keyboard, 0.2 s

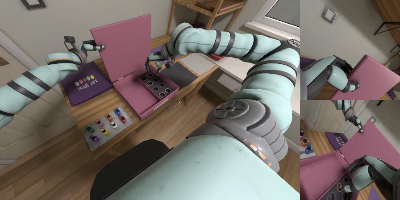R 34 338 382, 0 100 0, -82 0 57, 35, tips 13 16 105, 18 63 105, 3 64 105. L -220 276 478, 77 15 62, 64 -12 -76, 29, tips 12 -18 105, 18 -60 106, 4 -59 106. Base. Head -32 52. Camera 590, 5 84 53, 100 -6 0

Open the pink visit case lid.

R> x1 L> a2 f1 w2 k1 z4 middle 0 -1 0
